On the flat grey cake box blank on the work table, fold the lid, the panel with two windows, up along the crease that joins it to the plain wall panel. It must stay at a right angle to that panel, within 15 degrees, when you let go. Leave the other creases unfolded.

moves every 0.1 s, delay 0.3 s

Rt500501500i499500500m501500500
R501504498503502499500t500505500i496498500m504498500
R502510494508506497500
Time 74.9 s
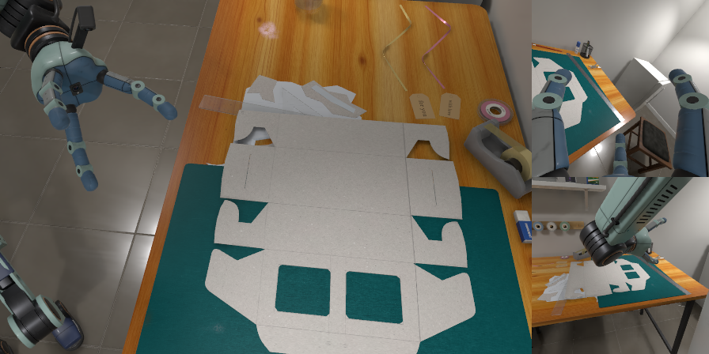C555 R448606337558517420419497441142t500418647i571541647m429541647e359536352

R504516491514510495500
R506521489520514493500t500509502i488493503m512493503
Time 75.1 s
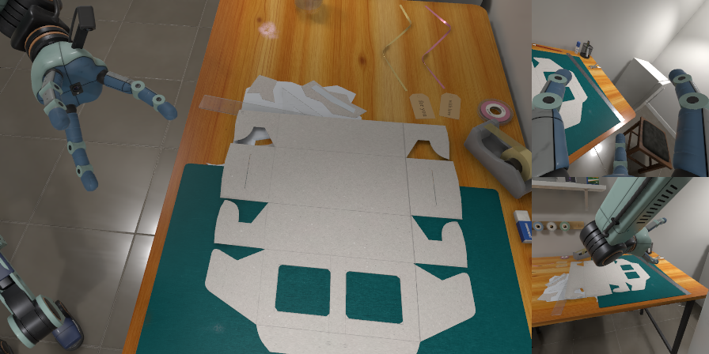C555 R448607337557518420419499442142t500420647i569540647m431540647e359536352

R506525490522516491500t500501500i499499500m501499500
R507525492522516490500t500510502i485491503m515491503
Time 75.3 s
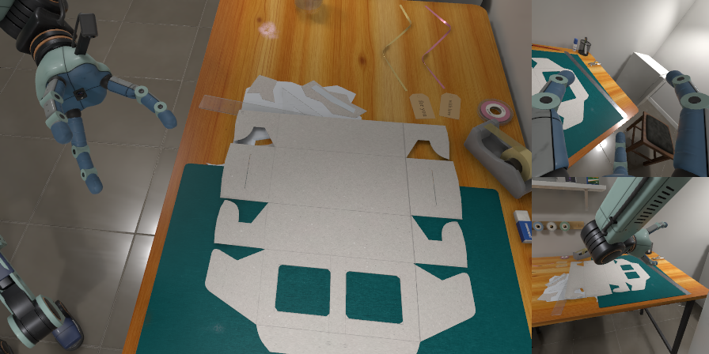C555 R449611335552525418415507449138t500423647i567539647m433539647e361537352

R507525494522517489500t500496499i505503498m495503498
R508524496523518489500m495503498
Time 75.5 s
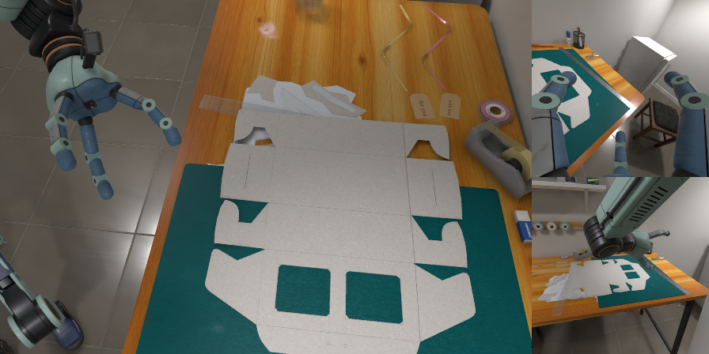C555 R450616333543535417410520462126t500428648i561535649m439535649e364539352

R510524498522518488500
R511523500522518487500
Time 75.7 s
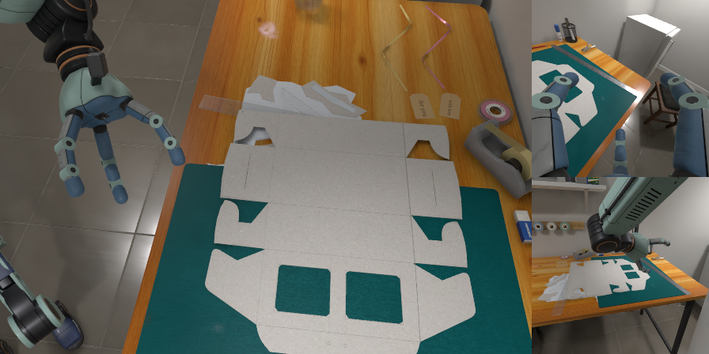C555 R452624331534549419408535483123t500428648i559534649m441534649e367541352

R513522502522519487500
R515520503522520487500
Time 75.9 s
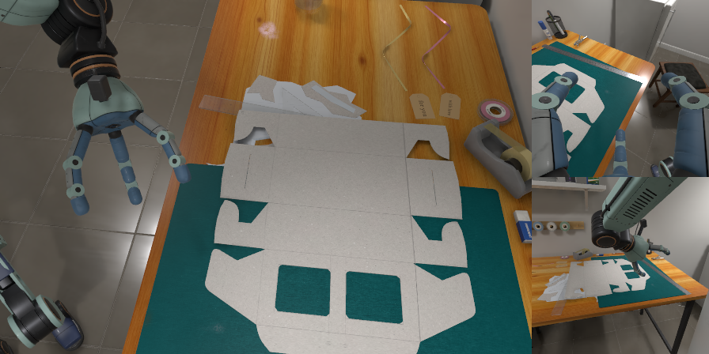C555 R453628331529557423410543498134t500424647i564537647m436537647e369543351

R517519505521520487500
R519518506521521486500
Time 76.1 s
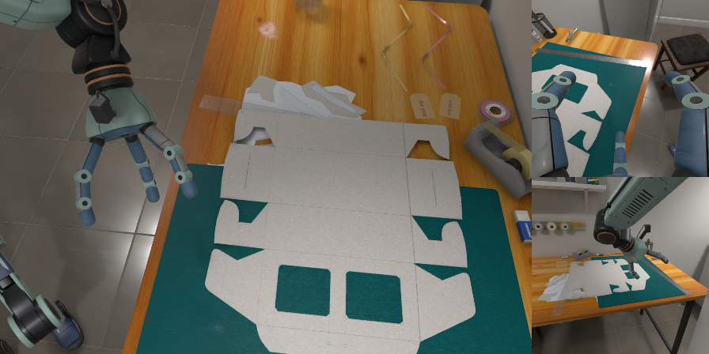C555 R456633332524567429415550519136t500424647i566538647m434538647e372545350

R521516506521521486500
R524514506522522485500
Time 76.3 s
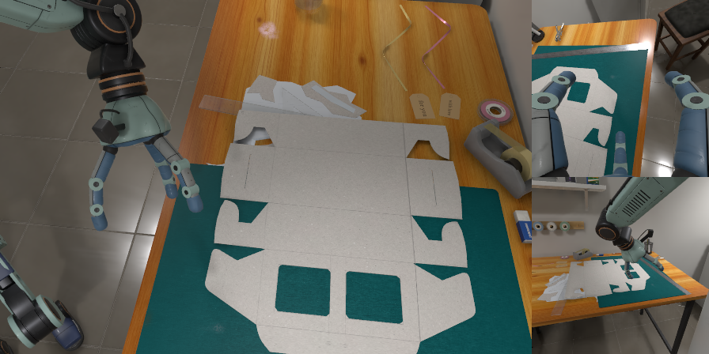C555 R461639334519577440428553545136t500424647i566538647m434538647e375548350

R526512507521522485500
R528510506521522485500
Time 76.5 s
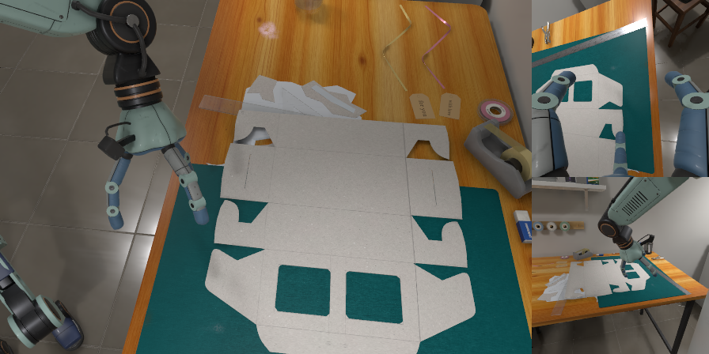C555 R465642336518584450443551564136t500424647i566538647m434538647e377550348

R530508506521523485500
R532506504521523486500
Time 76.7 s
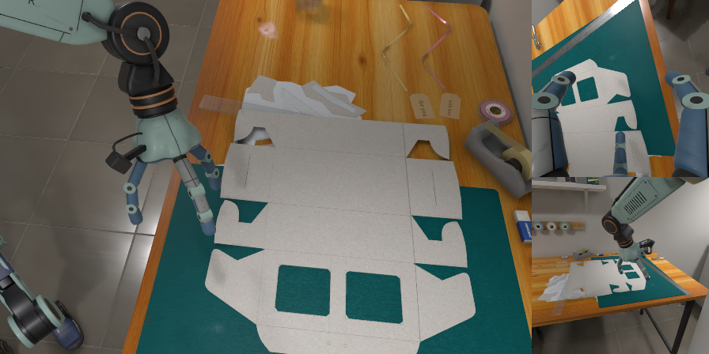C555 R470644337519588457456547577136t500424647i566538647m434538646e380553347

R534505503522523486500
R535504501521523485500
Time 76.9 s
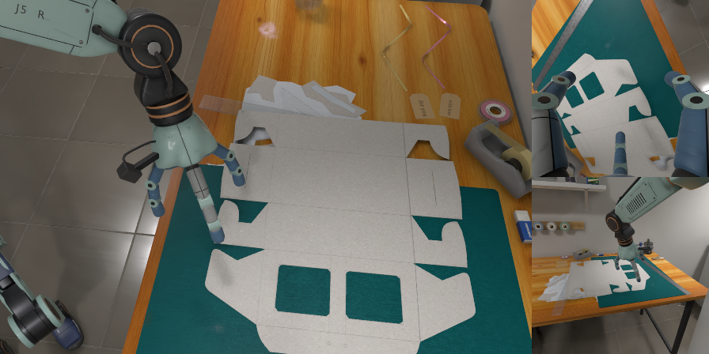C555 R478647339523593471481534592136t500424647i566538647m434538646e383556346

R536503498521524485500
R538502497522524486500
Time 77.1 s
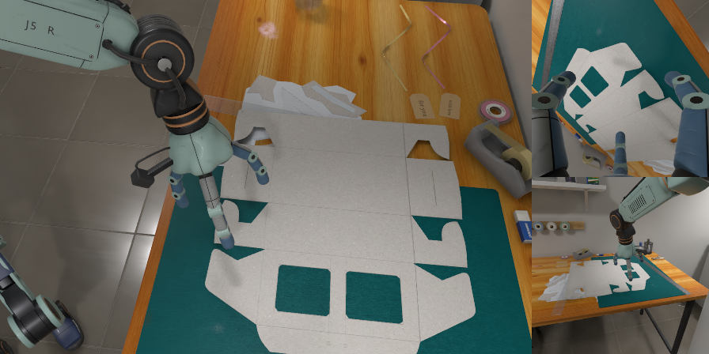C555 R484647340527594479496523597136t500424647i566538647m434538646e386560344

R540505493522524487500
R539509490521524487500
